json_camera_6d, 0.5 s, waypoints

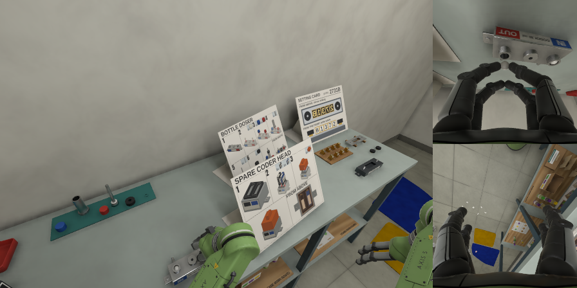R 491 364 574, 0 81 59, -78 -37 51, 126, tips 18 -74 147, 18 74 147, -18 74 147, -18 -74 147. L -40 326 672, -36 40 84, -77 37 -51, 11, tips 18 13 146, 18 -14 147, -18 -7 144, -18 7 145. Base. Head 4 36. Camera 1602, 0 -81 -59
{"right": {"position": [0.491, 0.364, 0.574], "rotation": [-0.627, 0.457, -0.631, -0.779, -0.370, 0.506], "gripper": 0.126, "thumb": [0.018, -0.074, 0.147], "index": [0.018, 0.074, 0.147], "middle": [-0.018, 0.074, 0.147], "ring": [-0.018, -0.074, 0.147]}, "left": {"position": [-0.040, 0.326, 0.672], "rotation": [0.519, 0.837, -0.175, -0.774, 0.373, -0.511], "gripper": 0.011, "thumb": [0.018, 0.013, 0.146], "index": [0.018, -0.014, 0.147], "middle": [-0.018, -0.007, 0.144], "ring": [-0.018, 0.007, 0.145]}, "base": [0.000, 0.000, 0.000], "head": [0.069, 0.629]}

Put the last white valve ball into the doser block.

{"right": {"position": [0.491, 0.364, 0.574], "rotation": [-0.627, 0.458, -0.630, -0.779, -0.370, 0.506], "gripper": 0.126, "thumb": [0.018, -0.074, 0.147], "index": [0.018, 0.074, 0.147], "middle": [-0.018, 0.074, 0.147], "ring": [-0.018, -0.074, 0.147]}, "left": {"position": [-0.040, 0.337, 0.681], "rotation": [0.519, 0.837, -0.175, -0.775, 0.375, -0.509], "gripper": 0.000, "thumb": [0.018, 0.008, 0.145], "index": [0.018, -0.008, 0.144], "middle": [-0.018, -0.005, 0.144], "ring": [-0.018, 0.006, 0.144]}, "base": [0.000, 0.000, 0.000], "head": [0.069, 0.629]}
